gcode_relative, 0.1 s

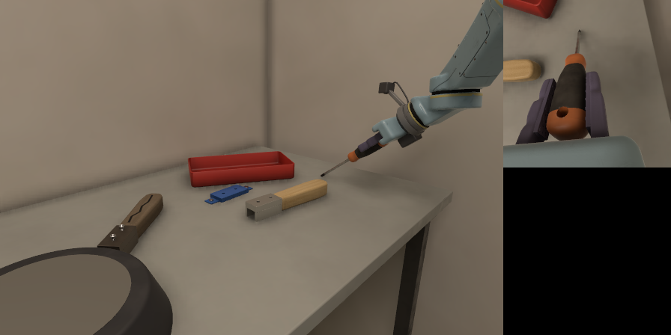R 479 -445 106, 77 -1 -63, -1 -100 0, 32. Camera 140 272 293, 68 -67 -31, -70 -71 -1

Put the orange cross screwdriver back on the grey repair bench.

G91 G1 X-5.6 Y0.0 Z-10.6 A0.0 B0.0 C0.0 S0.0
